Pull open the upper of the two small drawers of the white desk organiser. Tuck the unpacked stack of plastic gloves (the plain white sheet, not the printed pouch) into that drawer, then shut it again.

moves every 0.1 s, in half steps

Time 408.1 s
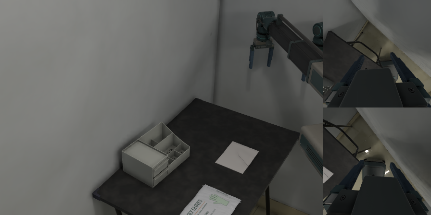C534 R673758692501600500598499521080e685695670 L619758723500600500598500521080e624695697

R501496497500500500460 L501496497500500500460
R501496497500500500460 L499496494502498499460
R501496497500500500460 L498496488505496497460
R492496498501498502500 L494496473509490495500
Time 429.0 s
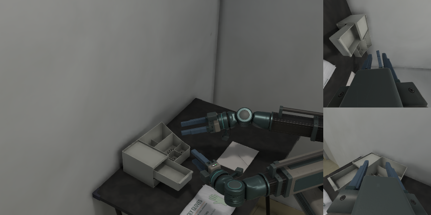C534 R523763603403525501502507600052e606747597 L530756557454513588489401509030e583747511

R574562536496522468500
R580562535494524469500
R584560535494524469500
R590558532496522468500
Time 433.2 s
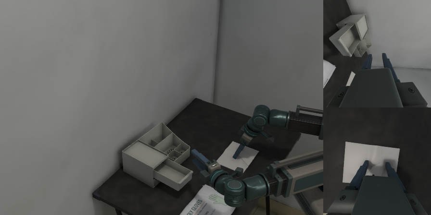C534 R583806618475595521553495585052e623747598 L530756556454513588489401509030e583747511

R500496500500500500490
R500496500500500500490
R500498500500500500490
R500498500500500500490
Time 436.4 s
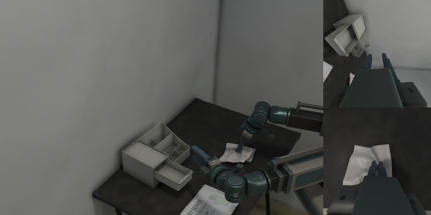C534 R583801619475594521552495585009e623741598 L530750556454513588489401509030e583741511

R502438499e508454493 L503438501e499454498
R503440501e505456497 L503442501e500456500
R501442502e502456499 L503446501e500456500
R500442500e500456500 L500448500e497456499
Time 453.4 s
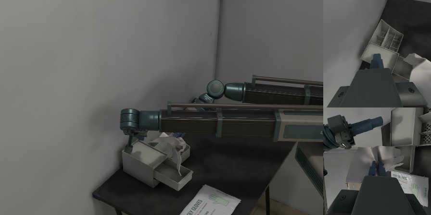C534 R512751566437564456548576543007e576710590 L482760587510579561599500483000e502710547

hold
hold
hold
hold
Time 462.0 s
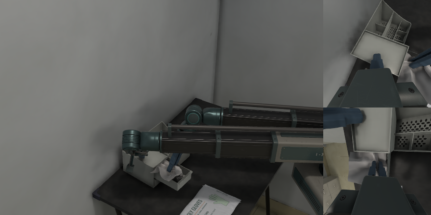C534 R510790573466592481564538567007e556732583 L482782587510579560599500483000e501732547

hold
L502502499498500501500
hold
R498500504
R498500504503500501519
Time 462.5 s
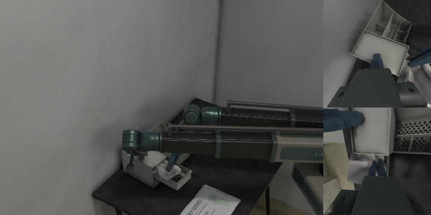C534 R509790574467592480564537567007e555732584 L482782587510579560599501483000e502732548

hold
R497498499501500502500
R496496498500500504500
R497492495499500505500
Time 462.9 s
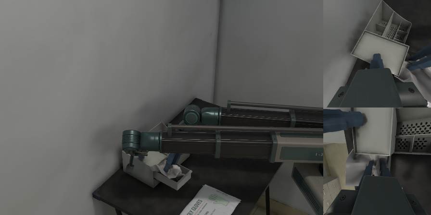C534 R508790573465592480563539567025e555732583 L482782587510579560599500483000e502732548

R501488497494500510500
R501482497492502514500 L502500499
R504472500486504520500 L503494498502500499500
R505460501481504527500 L504486495506498499500
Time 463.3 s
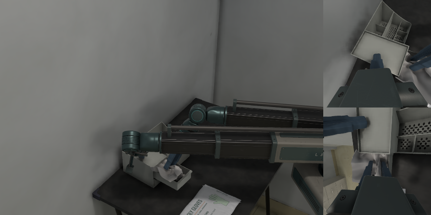C534 R509786573454585474559551563026e561733586 L482782587510578562599500484000e502733547

R508448507478504531500 L507476489513492499500
R508444509479502533500 L511468482518486499500
R503450510489498529500 L513468474518476499500
R500460512498490524500 L513472467514468501500
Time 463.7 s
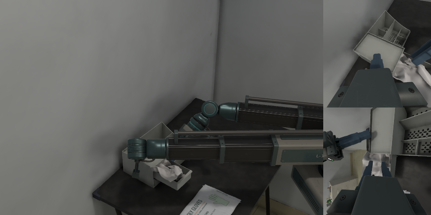C534 R509777574438570465545569556026e573733592 L484777582501570572600501497000e507733539

R496474509509482520500 L516472463513466502500
R494486510519478517500 L514474460513466502500
R493494508523474517500 L513474454513464502500
R493496508525474516500 L513476451513464502500
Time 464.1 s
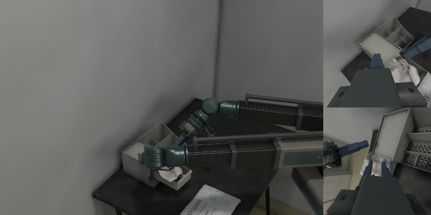C534 R508775577436567463526565572026e573732595 L486772573481563575597501524000e522732529

R493496508527474515500 L512480452508464502500
R493496508527474515500 L509486460505464504500
R493496511524474514500 L511494471500464504500
R493496511524474514500 L511500480496464505500
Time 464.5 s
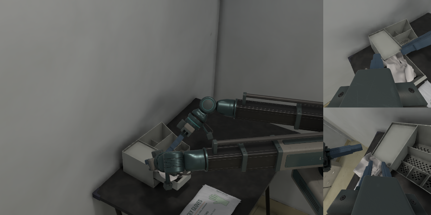C534 R506775579436567463504552586026e571732597 L488771565460561569587503549000e537732525

R493496508525474516500 L512504481491464505500
R495496507527474515500 L516504479491464505500
R493496508527474515500 L521502476491464505500
R493496508524474514500 L524502473491464505500
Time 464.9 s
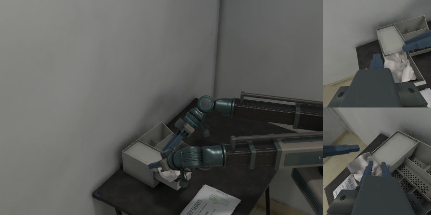C534 R504775581436567463481533592026e569732599 L492772560442563551571509570000e552732530

R493496508524474514500 L528500468491464505500
R493496508525474516500 L531498466491464505500
R493496508527474515500 L534498467490464503500
R492498509526476513500 L534496467490468503500
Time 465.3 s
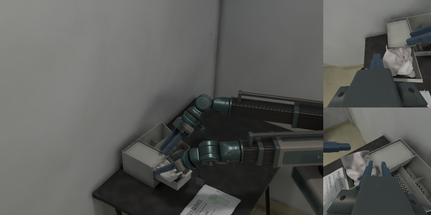C534 R502775582436567463460513591026e567732601 L498773553429564530550516585000e567732535

R487502514524478509500 L527496475493476504500
R483508519521482504500 L521496484497484502500
R481512520515488498500 L511496491498492501500
R484510516509494495500
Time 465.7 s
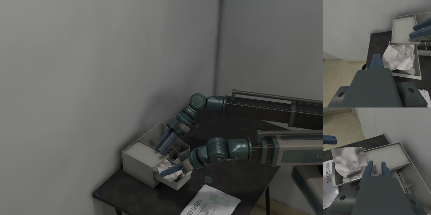C534 R498777586439571464450500587026e562732603 L501772550426563521541519589000e574732538

R492506509504498495500
hold
R503496501
hold
R502496499500502500474 L501498502
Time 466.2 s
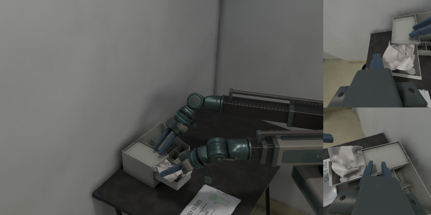C534 R497778587440572465449500586026e560732604 L501772550426563521541519589000e574732538

R502500499502500499500 L500506500497502495500
R501504497502500496500 L497516499494502490500
R501510497505500493500 L497528502492504482500
R500516496507500489500 L500538507489506476500
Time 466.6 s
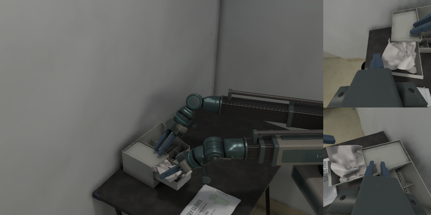C534 R497780587442575467450500586013e558732603 L501776551431570520544519588000e570732538

R501516497507500489500 L509532520490504478500
R501512497504500491500 L522522534493502483500
R503506498503500494500 L532510544495502491500
L536502546497502495500
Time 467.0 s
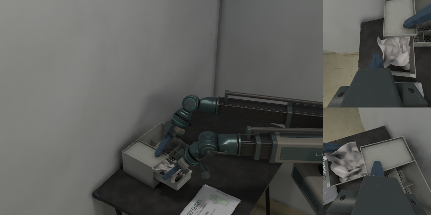C534 R497782586447579470450500587000e555732601 L504782557441579517549519585000e567732545

L530506545496502493500
L522514543496502489500
L510522533495504482500
L501524522493504479500
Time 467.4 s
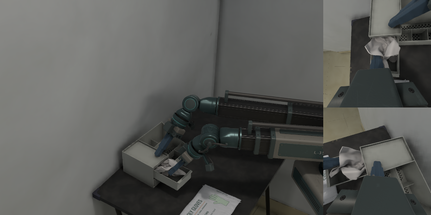C534 R497782586447579470450499587000e555733601 L509785565447584515552518584000e568733552

L498516513496502484500
R503504498500500496500 L500500504501500497500
L506480499506498515500
L511464496510496526500
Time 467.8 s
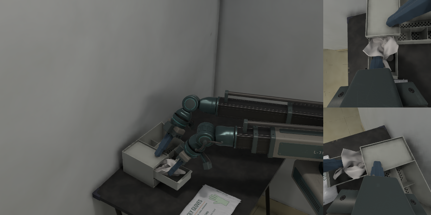C534 R497782586447579470450500587000e555732601 L509786567449585514552517584000e567732554

L517452493513494531500
L518450492516494532500
L508458493512494525500
L494470497507496517500
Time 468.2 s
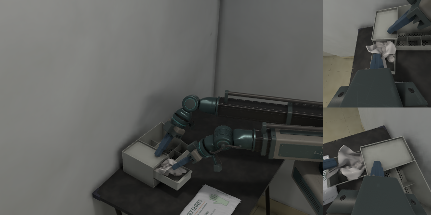C534 R497782586447579470450500587000e555733601 L512777565431570520544519588000e581733550

L493484500
L497494499
L500496500500500500500
hold
hold
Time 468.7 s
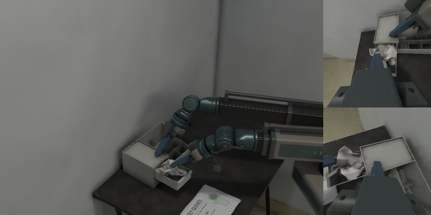C534 R497782586447579470450500587000e555733601 L511775565429567520543519588000e581733549

L500498500
hold
L500498500502500499540
R503502498 L499500503503504498500
L500502507506508494500
L501504513511514491500
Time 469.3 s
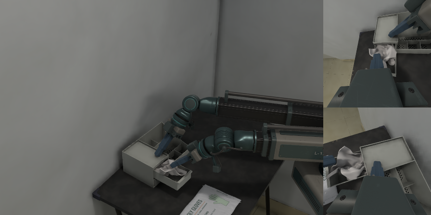C534 R497782586447579470450500587000e555733601 L511775565431568524546516587000e580733548

R503500498501500497500 L504506519515520487500
L501512518513522483500
L501518518507518480500
L496526514496512477500
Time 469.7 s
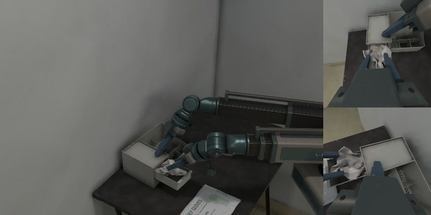C534 R497782586447579470451500587000e555733601 L511778569443573539559502581040e572733543

L495534512488506475500
L495536507483502475500
L498534504482500476500
L498530501483500478500
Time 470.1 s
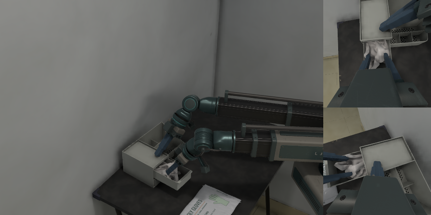C534 R497782586447580470451500587000e555732601 L510786571459585532561500579040e562732548

L498524501486500480500
L498516504490500487500
R500502500
L501494502504500507500
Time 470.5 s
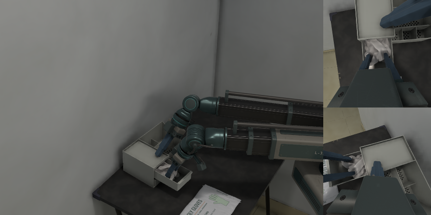C534 R498782586447580470450500587000e555732600 L510789570467591526561500579040e556732551

L503482501512500516500
L508468498517500522500
L512456493520500528500
L518450487521498529500
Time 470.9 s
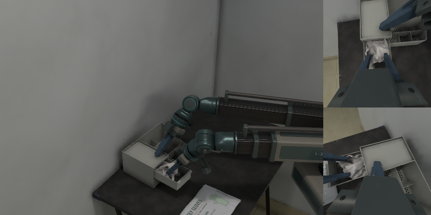C534 R497782586447579470451500587000e555732601 L511783570454581536561500579040e566732545

L522450485520498528500
L520460486516500521500
R502500499 L513472490510500513500
L507484496504500507500
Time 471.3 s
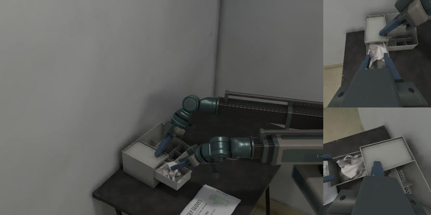C534 R497782586447579470451500587000e555732601 L515775567442568545561500579040e577732539

hold
hold
L500498500
hold
hold
L500498500
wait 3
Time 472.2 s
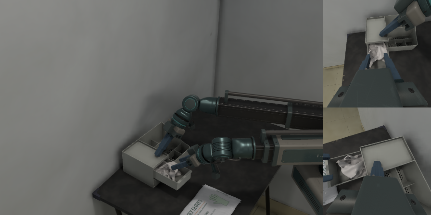C534 R497782586447579470451500587000e555732601 L515775567442568545561500579040e577732539

L497500502502504496484
L491502505505508493500
L483504507510516485500
L479508512511522480500
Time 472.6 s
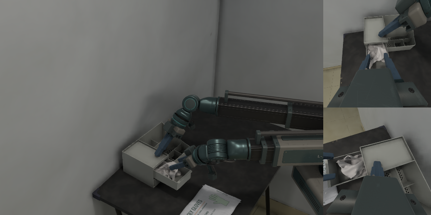C534 R497782586447579470451500587000e555732601 L513776568449569551566493575040e571732536

L476512511507520475500
L479518512501516474500
L484528509492510474500
L488536507482502476500
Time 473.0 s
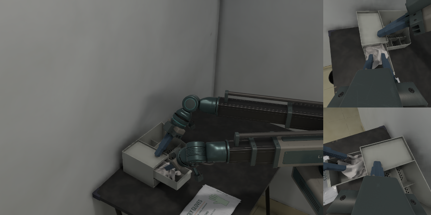C534 R497782586447579470451500587000e555732601 L508780570469576557571480567024e554732535

L494538506475496477500
L496536505473494481500
L494528506476494486500
L489520509481496488500
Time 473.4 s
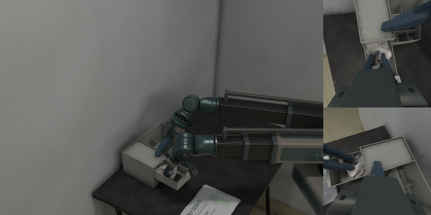C534 R497782586447579470451500587000e555732601 L507788571478588541566482573024e546732544

L483512514489498493500
R500502500 L475506521494500497500
L472504523
L473500522499500503500
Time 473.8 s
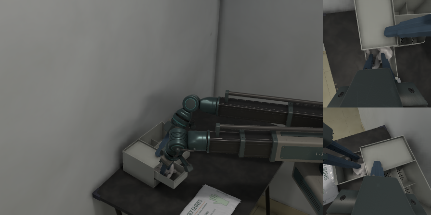C534 R497782586447580470450500587000e555732600 L503789573481591537565483574023e540732548

L484492516508502507500
L495480507516504512500
L511468496523506517500
L529458481527506519500
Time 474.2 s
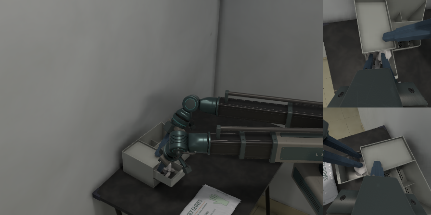C534 R497782586447579470451500587000e555732601 L502786575476585547569480570024e543732544

L551456464525506520500
R502500499 L567460452522504518500
L579472448513502511500
L579486448507502505500
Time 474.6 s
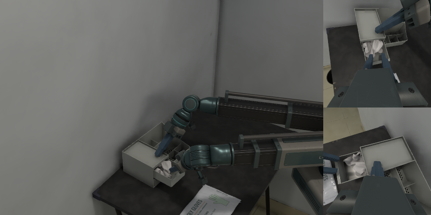C534 R497782586447579470451500587000e555732601 L515778565468573561573478565024e561732530

L561494458
L541498472
L520500486
hold
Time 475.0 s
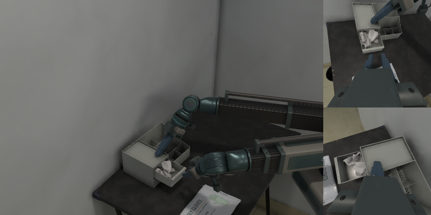C534 R497782586447579470451500587000e555732601 L525778558468572562574478564024e570732524

hold
hold
L486498508499498503476
L467498514497494506500
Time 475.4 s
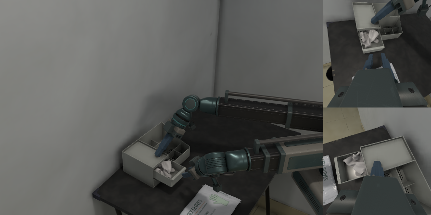C534 R497782586447579470451500587000e555732601 L524778559467572561573479564024e570732525

L439498526494490510500
L419498535491486512500
L414504540487486510500
L424512537484488504500
